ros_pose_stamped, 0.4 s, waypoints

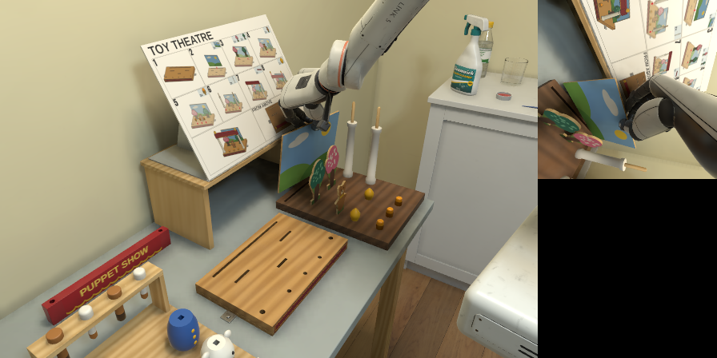R 725 -148 182, 19 -60 -78, 97 24 6, 0, tips 22 55 175, 33 79 176, 8 74 177, -14 59 80, -31 59 73. Base. Camera 73 630 610, 62 -60 -50, -70 -71 -2
pose: {position: {x: 0.7248, y: -0.1475, z: 0.1823}, orientation: {x: 0.589, y: 0.736, z: -0.183, w: 0.278}}
gripper: {position: 0.0000}
thumb: {thumb_x: 0.0224, thumb_y: 0.0555, thumb_z: 0.1752}
index: {index_x: 0.0328, index_y: 0.0790, index_z: 0.1765}
middle: {middle_x: 0.0084, middle_y: 0.0741, middle_z: 0.1770}
ring: {ring_x: -0.0142, ring_y: 0.0591, ring_z: 0.0805}
little: {little_x: -0.0309, little_y: 0.0593, little_z: 0.0731}
base: {forward: 0.0000, left: 0.0000, turn_left: 0.000}

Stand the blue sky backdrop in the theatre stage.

pose: {position: {x: 0.7111, y: -0.0900, z: 0.2057}, orientation: {x: 0.589, y: 0.735, z: -0.188, w: 0.278}}
thumb: {thumb_x: 0.0228, thumb_y: 0.0734, thumb_z: 0.1692}
index: {index_x: 0.0315, index_y: 0.0723, index_z: 0.1747}
middle: {middle_x: 0.0077, middle_y: 0.0642, middle_z: 0.1722}
ring: {ring_x: -0.0142, ring_y: 0.0607, ring_z: 0.0791}
little: {little_x: -0.0307, little_y: 0.0599, little_z: 0.0725}
